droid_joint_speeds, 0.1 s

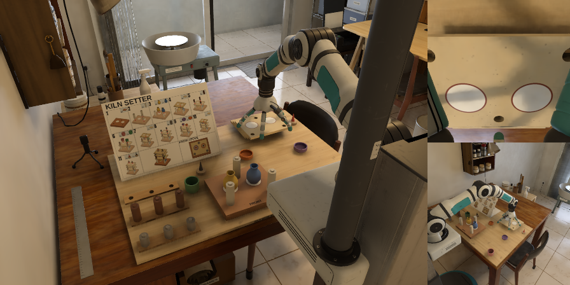R joints 9 64 63 0 55 -45, 725 -106 62, -4 0 -100, 80 60 -3, 158, tips 0 -115 128, 110 -36 130, 68 93 131, -69 95 129, -111 -36 130. Torso joints 740. Base. Camera -374 554 860, 77 -29 -57, -38 -93 -4

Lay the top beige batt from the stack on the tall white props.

[0.01, 0.03, 0.01, 0.00, -0.04, -0.01, 0.00, 0.000, 0.031, 0.025, -0.035, 0.009, 0.023, -0.021, -0.028, 0.023, 0.025, -0.029, 0.024, 0.036, 0.012, 0.022, 0.000, 0.000, 0.000, 0.00]
